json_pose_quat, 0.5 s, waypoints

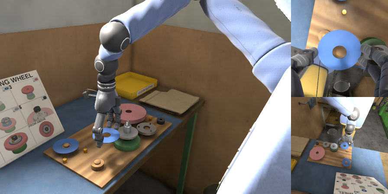R 613 11 137, 0 -1 -100, 41 -91 1, 92, tips 0 -60 177, 15 56 178, -15 55 178. Base. Camera 55 511 632, 56 -71 -42, -76 -64 7
{"arm": {"position": [0.613, 0.011, 0.137], "rotation": [0.006, 0.978, 0.210, 0.000], "gripper": 0.092, "thumb": [0.000, -0.060, 0.177], "index": [0.015, 0.056, 0.178], "middle": [-0.015, 0.055, 0.178]}, "base": [0.000, 0.000, 0.000]}

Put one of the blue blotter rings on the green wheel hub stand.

{"arm": {"position": [0.630, -0.100, 0.162], "rotation": [0.006, 0.924, 0.382, -0.002], "gripper": 0.077, "thumb": [0.000, -0.057, 0.177], "index": [0.015, 0.053, 0.178], "middle": [-0.015, 0.054, 0.178]}}
